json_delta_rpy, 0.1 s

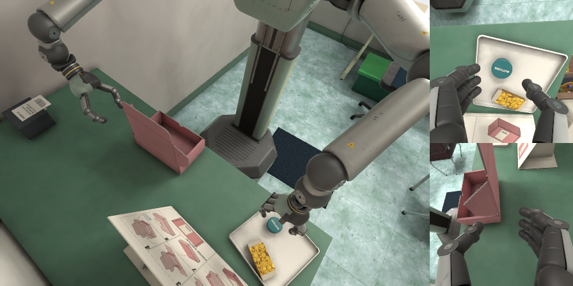R 656 -211 944, -7 73 -68, 100 4 -5, 61, tips 0 -40 145, 23 38 146, 0 38 146, -23 39 146. L 561 438 861, 1 0 -100, 12 99 0, 72, tips 0 46 145, 23 -44 146, 0 -44 147, -23 -44 147. Base. Camera 867 364 1577, -46 -30 -84, -63 78 7

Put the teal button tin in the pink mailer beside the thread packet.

{"left": {"position": {"x": -0.7, "y": 1.2, "z": -9.3}, "rotation": {"roll": 0.4, "pitch": 0.3, "yaw": 0.0}, "grip": 0.52, "thumb": {"thumb_x": 0.0, "thumb_y": 1.0, "thumb_z": 0.0}, "index": {"index_x": 0.0, "index_y": -1.9, "index_z": 0.0}, "middle": {"middle_x": 0.0, "middle_y": -2.0, "middle_z": 0.0}, "ring": {"ring_x": 0.0, "ring_y": -2.0, "ring_z": 0.0}}}
